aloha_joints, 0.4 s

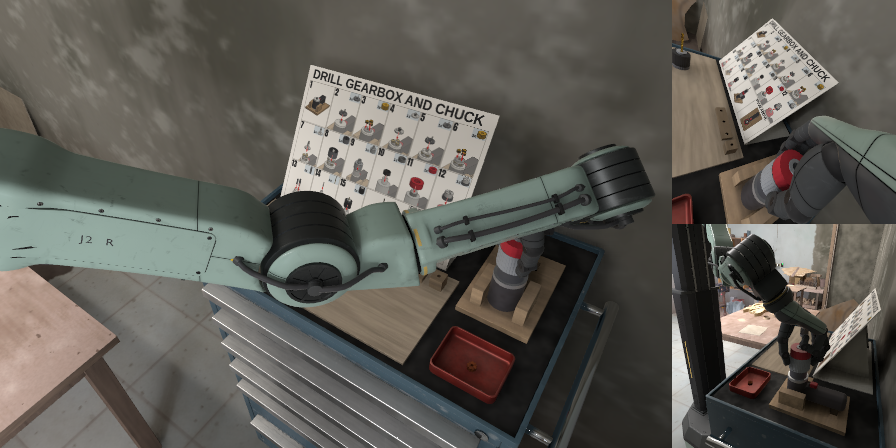R joints 37 57 44 37 -93 -77, 713 -326 137, 0 0 -100, 71 70 0, 48, tips 20 22 149, 31 89 150, 8 89 150, -13 52 68. Torso joints 780. Base. Camera 130 -502 711, 53 52 -67, 67 -74 -5
[0.651, 0.989, 0.759, 0.637, -1.628, -1.351, 0.42, 0.020, 0.022, 0.149, 0.031, 0.089, 0.150, 0.008, 0.089, 0.150, -0.013, 0.052, 0.068, 0.780, 0.000, 0.000, 0.000]

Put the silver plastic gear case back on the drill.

[0.652, 0.985, 0.746, 0.637, -1.615, -1.362, 0.29, 0.022, 0.043, 0.145, 0.030, 0.079, 0.148, 0.008, 0.080, 0.148, -0.013, 0.052, 0.068, 0.780, 0.000, 0.000, 0.000]
